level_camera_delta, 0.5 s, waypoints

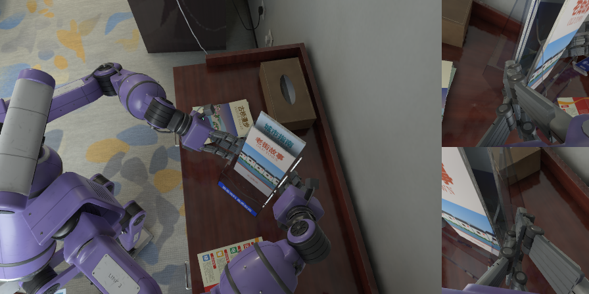R 171 797 198, 3 74 67, 85 34 -41, 0. L 21 813 308, 81 54 -22, 20 -62 -76, 0. Camera 1770, -2 93 36, 100 2 0

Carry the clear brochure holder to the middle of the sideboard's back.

R586509511502515501500 L613507513499519497501
